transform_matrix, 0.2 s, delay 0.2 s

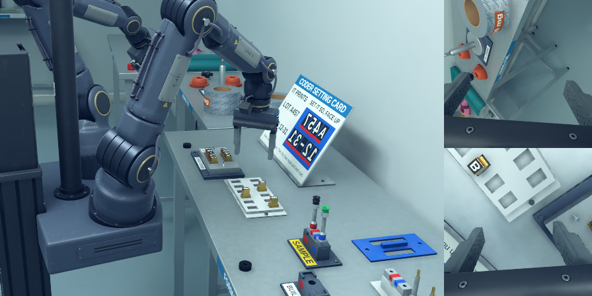R 424 -127 82, 0 0 -100, -72 69 0, 80. L 348 408 208, 58 41 -71, -74 -11 -66, 110. Base. Camera -262 -1289 602, 42 83 -36, 90 -44 4
right matrix: -0.695 -0.719 0.003 0.424 -0.719 0.695 0.001 -0.127 -0.002 -0.001 -1.000 0.082; gripper: 0.080
left matrix: 0.347 -0.740 0.576 0.348 -0.906 -0.106 0.410 0.408 -0.242 -0.664 -0.707 0.208; gripper: 0.110
base: 0.000 0.000 0.000

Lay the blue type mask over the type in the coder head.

right matrix: -0.976 -0.216 0.002 0.450 -0.216 0.976 0.002 -0.224 -0.002 0.002 -1.000 0.092
left matrix: 0.348 -0.740 0.576 0.348 -0.906 -0.106 0.411 0.408 -0.243 -0.664 -0.707 0.208
